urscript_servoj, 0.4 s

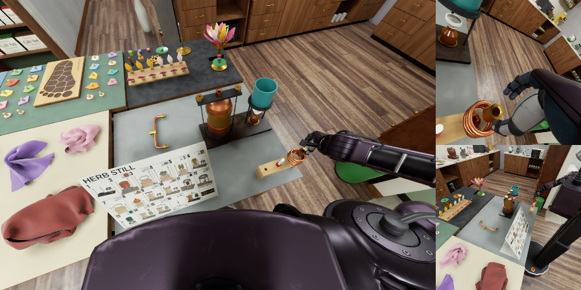R joints 54 93 -90 130 24 -57 95, 354 -377 205, 0 1 -100, 87 -50 0, 43, tips 12 11 105, 19 67 105, 5 68 105, -9 34 55, -18 33 50. Torso joints 773. Base. Camera 114 -8 715, 47 -3 -88, -7 -100 0
servoj([0.9472, 1.6228, -1.5756, 2.2647, 0.4119, -1.0002, 1.6603])
rq_move(117)
set_thumb([0.012, 0.011, 0.105])
set_index([0.019, 0.067, 0.105])
set_middle([0.005, 0.068, 0.105])
set_ring([-0.009, 0.034, 0.055])
set_little([-0.018, 0.033, 0.050])
set_torso([0.773])
set_base([0.000, 0.000, 0.0000])

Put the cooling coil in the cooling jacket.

servoj([0.9200, 1.5847, -1.5982, 2.2279, 0.3643, -0.9945, 1.6948])
rq_move(118)
set_little([-0.018, 0.033, 0.049])
set_base([0.000, 0.000, -0.0002])
